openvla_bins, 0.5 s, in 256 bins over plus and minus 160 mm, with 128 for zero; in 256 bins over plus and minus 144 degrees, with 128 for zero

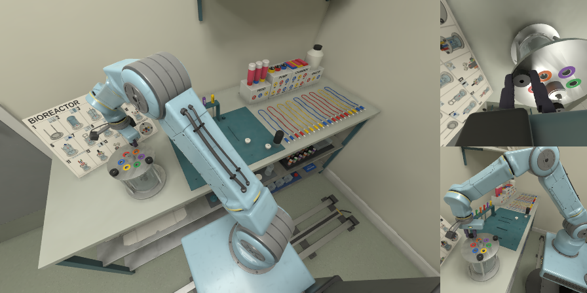R -355 -25 689, 0 63 78, 76 51 -41, 24. Base. Camera 711, 0 -63 -78

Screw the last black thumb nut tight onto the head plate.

132 125 129 128 144 149 1 128 128 128
